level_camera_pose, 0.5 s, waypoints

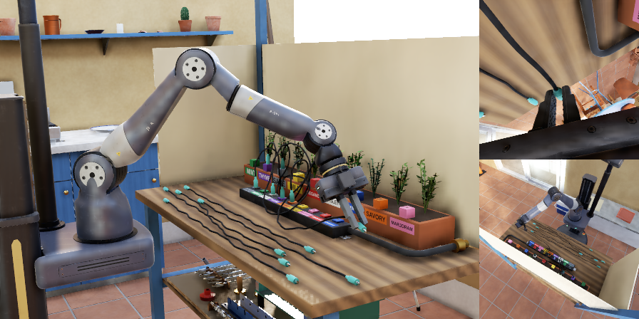R 260 408 1333, 34 84 -43, 93 -22 30, 12. Base. Camera 505, -1 19 98, 100 4 0
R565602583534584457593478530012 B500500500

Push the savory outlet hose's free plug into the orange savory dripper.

R570583598534593486591463483000
